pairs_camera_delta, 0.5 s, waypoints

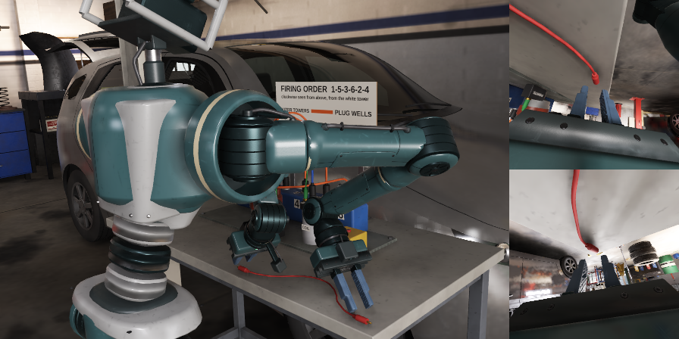R 203 260 963, 29 81 -50, 93 -12 34, 26. L -30 216 1216, -29 54 79, -90 13 -42, 23. Base. Camera 1330, -5 -98 -22

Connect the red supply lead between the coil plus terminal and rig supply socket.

R: position x=+1 y=+24 z=+5 rotation rx=+0.0 ry=-0.5 rz=-0.1 | L: position x=+3 y=+24 z=+6 rotation rx=-0.3 ry=-0.7 rz=-0.4 | base forward=+0 left=+0 turn_left=+0.0
